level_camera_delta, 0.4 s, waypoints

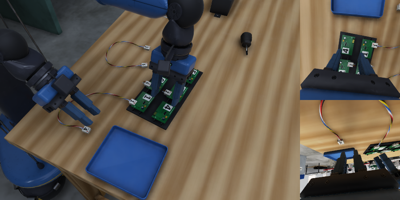R -150 457 304, 65 71 -28, 40 0 91, 23. L 35 462 369, -14 97 -22, -85 0 52, 50. Camera 506, -1 79 61, 100 1 0

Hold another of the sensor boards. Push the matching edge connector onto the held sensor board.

R481506488500496500500 L512503496500499500500
